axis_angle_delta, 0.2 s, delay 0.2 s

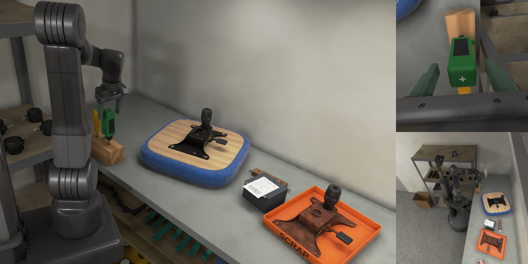R 247 329 1149, -6 16 -98, -93 -38 0, 72. Base. Camera -21 -822 1711, 45 76 -47, 88 -46 9

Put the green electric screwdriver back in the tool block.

position: -1.0 -3.0 5.3; rotation: -0.94 0.28 0.17 0.2
base: 0.0 0.0 0.0
